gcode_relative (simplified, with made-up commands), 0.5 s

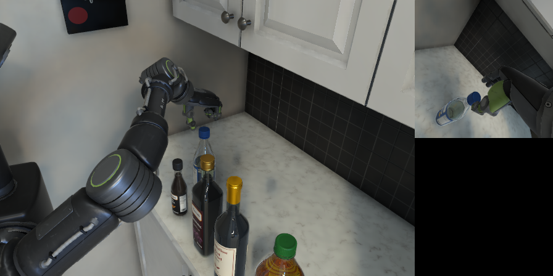R 511 198 266, 13 6 -99, 92 36 14, 55, tips 16 14 114, 25 86 113, 7 86 114, -12 46 63, -26 44 58. Camera 281 -575 737, 25 80 -55, 95 -30 0

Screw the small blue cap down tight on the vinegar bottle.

G91 G1 X-0.8 Y0.3 Z7.6 A0.3 B-1.3 C6.7 S55.1
